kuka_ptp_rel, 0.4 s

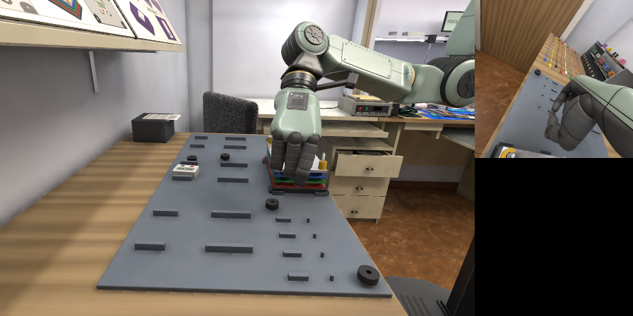R joints -16 14 93 34 -90 -64, 526 257 68, 1 0 -100, 9 100 0, 3, tips 22 38 129, 25 67 131, 8 53 82, -13 50 73. Torso joints 709. Base. Camera 569 716 281, 14 -92 -36, -99 -16 3

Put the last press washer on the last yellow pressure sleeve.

PTP_REL {A1 5.68, A2 -4.66, A3 11.32, A4 1.90, A5 -8.52, A6 -0.53}
GRIP(0.0)
